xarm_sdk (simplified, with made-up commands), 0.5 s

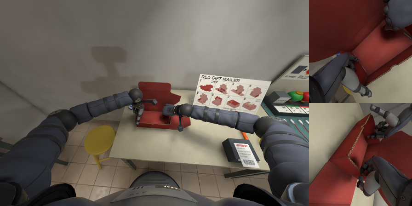R 546 -102 816, 46 -18 -87, 25 97 -7, 0, tips 15 36 106, 20 50 106, 7 45 60, -10 43 56, -22 42 51. L 489 100 845, -46 15 -88, -88 9 47, 73, tips 15 12 123, 15 -106 124, 6 -45 76, -10 -40 66, -21 -39 60. Base. Head 0 50. Camera 122 -1 1443, 64 0 -76, 0 -100 0
right.set_servo_cartesian([545.9, -102.3, 815.9, -175.2, 29.1, 168.1])
right.set_gripper_position(0)
right.move_thumb(15.3, 36.3, 105.8)
right.move_index(19.8, 50.4, 106.2)
right.move_middle(6.5, 45.4, 60.1)
right.move_ring(-9.8, 43.1, 56.1)
right.move_little(-21.8, 41.8, 51.0)
left.set_servo_cartesian([489.2, 100.2, 844.9, 151.7, 4.8, -98.7])
left.set_gripper_position(645)
left.move_thumb(15.3, 12.5, 122.6)
left.move_index(15.3, -105.8, 123.5)
left.move_middle(5.6, -45.0, 76.4)
left.move_ring(-9.7, -39.9, 65.6)
left.move_little(-21.4, -38.7, 59.8)
base.move(0.0, 0.0, 0.0)
head.move(0.1, 50.1)

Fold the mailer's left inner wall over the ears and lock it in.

right.set_servo_cartesian([552.0, -102.3, 807.7, -175.2, 29.1, 168.0])
right.move_thumb(20.6, 56.2, 93.4)
right.move_index(23.2, 34.5, 93.9)
right.move_middle(6.5, 44.7, 62.8)
right.move_ring(-10.0, 42.5, 55.6)
right.move_little(-21.2, 41.0, 51.2)
left.set_servo_cartesian([496.6, 101.9, 857.0, 150.9, 0.4, -95.2])
left.move_thumb(15.3, 12.1, 123.0)
left.move_index(15.3, -105.7, 123.6)
left.move_middle(7.0, -44.5, 75.4)
left.move_ring(-10.7, -41.0, 67.4)
left.move_little(-21.0, -38.8, 59.1)
head.move(0.2, 50.0)
